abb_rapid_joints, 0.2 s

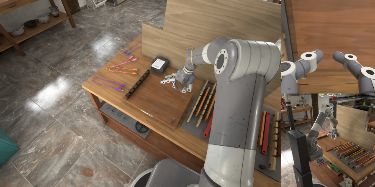R joints -20 43 2 89 -12 54 -81, 633 239 143, 1 6 -100, 7 100 6, 18, tips 0 -22 176, 30 125 157, 0 20 178, -30 121 160. Torso joints 831. Base. Camera 4 192 871, 52 29 -81, 48 -88 0
MoveAbsJ [-19.9,43.2,1.8,88.8,-11.5,54.0,-80.8], vmax, fine, tool0;
g_MoveTo 17.8;
Set_thumb [0.0,-21.5,175.7];
Set_index [30.3,124.7,156.8];
Set_middle [0.0,19.6,178.0];
Set_ring [-30.3,121.5,159.9];
Set_torso [831.5];
Set_base [0.0,0.0,0.0];

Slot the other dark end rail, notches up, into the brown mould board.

MoveAbsJ [-15.7,41.7,0.9,91.5,-10.4,53.1,-86.0], vmax, fine, tool0;
g_MoveTo 17.9;
Set_thumb [0.0,-21.8,175.9];
Set_index [30.3,124.4,156.9];
Set_middle [0.0,19.9,178.1];
Set_ring [-30.3,126.1,155.8];
Set_base [0.1,0.0,0.0];
